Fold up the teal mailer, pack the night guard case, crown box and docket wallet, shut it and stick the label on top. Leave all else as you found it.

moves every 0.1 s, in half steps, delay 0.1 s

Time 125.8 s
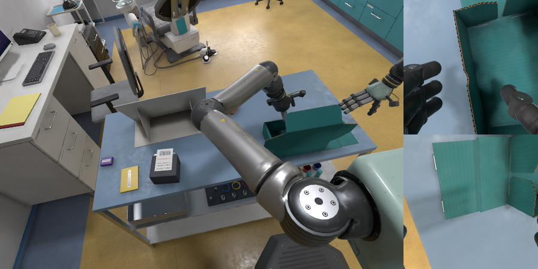C552 R647693417456590494411456489126t500418641i523580643m500581643r477580643e717601361 L572690418545588514487522403065t500543645i523459646m500460647r477460647e489616355

hold
L497498499
hold
hold
hold
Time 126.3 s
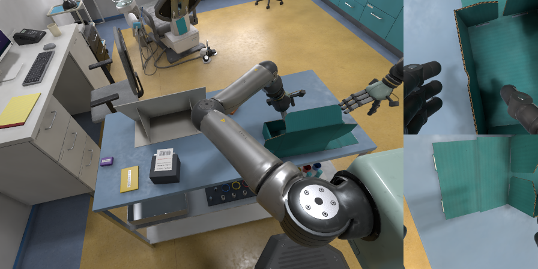C552 R647693417456590494411455489126t500418641i523580643m500581643r477580643e717601361 L572690419545588514487522403065t500543645i523459646m500460647r477460647e489616355

Rt500506504i500497502m500496502r500497502
Rt500529512i500487507m500481509r500487507
Rt500563514i500456514m500460513r500456514
Rt500592501i500434511m500440511r500434511
Rt500600479i500447507m500444505r500447507
Rt500572476i500469501m500463500r500469501
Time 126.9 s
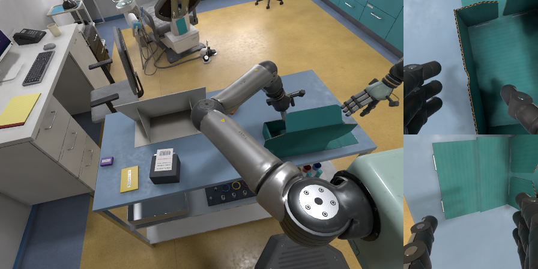C552 R647693417456590494411455489066t500464656i523547656m500548655r477547656e717601361 L572690419545588514487522403065t500543645i523459646m500460647r477460647e489616355

Rt500541479
Rt500517490i500496499m500491499r500496499
Rt500508494i500490492m500477490r500490492
Rt500495498i500491477m500478475r500491476
Rt500484500i500495459m500483458r500495459
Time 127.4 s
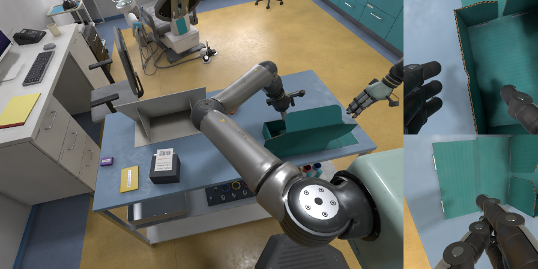C552 R647693417456590494411455489000t500518645i523513655m500528657r477513655e717601361 L572690418545588514487522403065t500543645i523459646m500460647r477460647e489616355

Rt500482500i500503463m500487456r500503463
Ri500507477m500486464r500507478
Rt500492500i500506492
Rt500495500i500505497m500501495r500505497
Ri500503497m500500498r500503497
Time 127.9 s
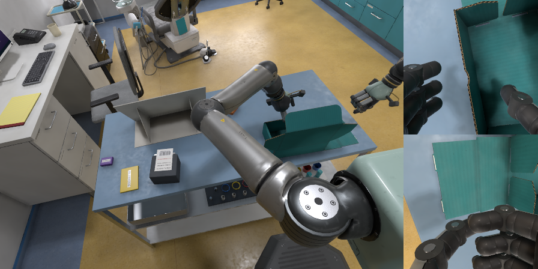C552 R647693417456590494411455489000t500502644i523508613m500512612r477508613e717601361 L572690418545588514487522403065t500543645i523459646m500460647r477460647e489616355

R499502498t500499501i500501497r500502496 L501512497e505502504
R498510497m500499499 L502536496e507512507
R499516496i500500499 L502554496500502500500
R499518496 L501562497
R501516497502502499500t500501500m500499499 L498566497
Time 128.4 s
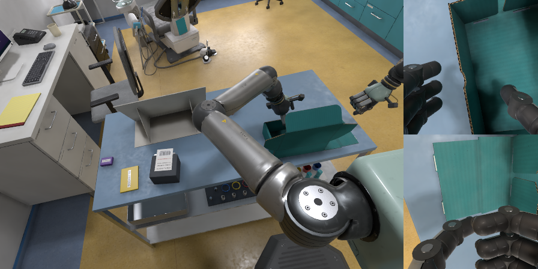C552 R647695417456590494411455489000t500499645i523511609m500512609r477511608e717602361 L573697418545588513486521403065t500543645i523459646m500460647r477460647e490618356

R499516496e501518504 L498564497
R499516496 L499556491
R499518496 L502544482
R499518496 L501536480
R499516496 L498524487
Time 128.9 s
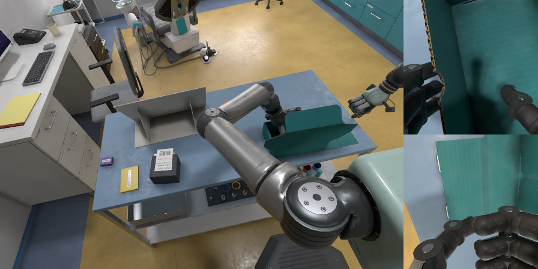C552 R647700417456590495411456489000t500500645i523511609m500512608r477511608e717606361 L573713417545588513486521403065t500543645i523459646m500460647r477460647e491627356

R498516497 L497518492
R498516497 L499518496
R499512498 L501524497
R500506500 L499532498t500500501i500502500
L499534498
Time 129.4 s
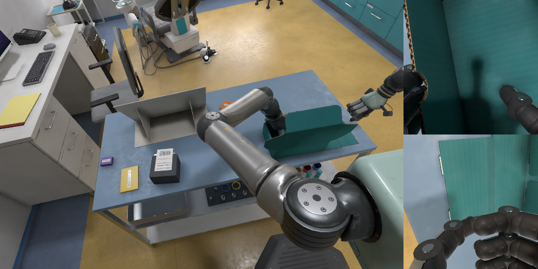C552 R647705416456590495411456489000t500500645i523511609m500511608r477511608e717608362 L573716415545588513486521403064t500542644i523458646m500460647r477460647e492629355

L498534497t500501502
hold
hold
Lt500502503i500503501
hold
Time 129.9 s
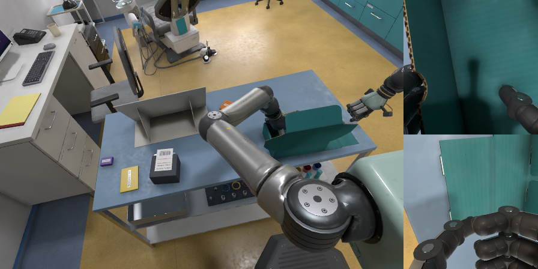C552 R647705416456590495411456489000t500500645i523511609m500511608r477511608e716608362 L573717415545589510486518403063t500541644i523458646m500460647r477460647e493630356

Lt500503503
R499498503
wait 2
Lt500503502i500502499
hold
R502502499
R519514489 Lt500504502
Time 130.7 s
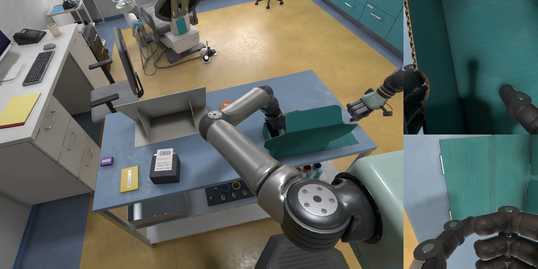C552 R647705416456590495411456489000t500500645i523511609m500511608r477511608e716608362 L573717415545589510486518403064t500542645i523460647m500460647r477460647e493629356

R537526480
R530536484
R511540495
R500540500
R498538501
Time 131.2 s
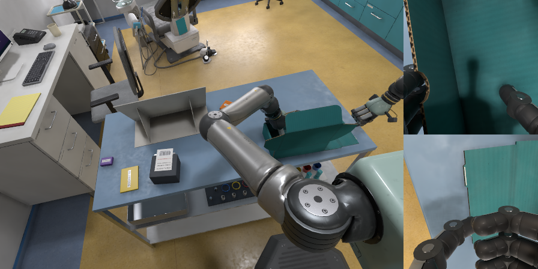C552 R653713413456590495411456489000t500500645i523511609m500511608r477511608e719611360 L573717415545589510486518403064t500542645i523460647m500460647r477460647e493629356

R498524501 Lt500504502
hold
hold
R499500498 Li500501500
R497504499
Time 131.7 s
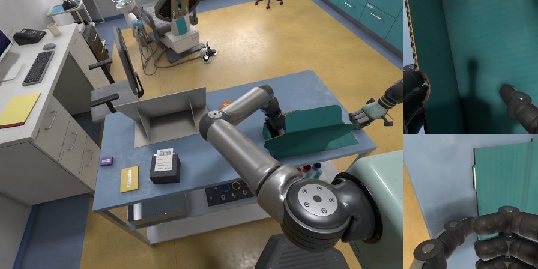C552 R653718413456590495411456489000t500500645i523511609m500511608r477511608e718614361 L573717415545589510486518403064t500542645i523460646m500460647r477460647e493629356

R498508501 Lt500505501
R498510501
R498510501
R500498500t500499501 L498500501500500500500
hold
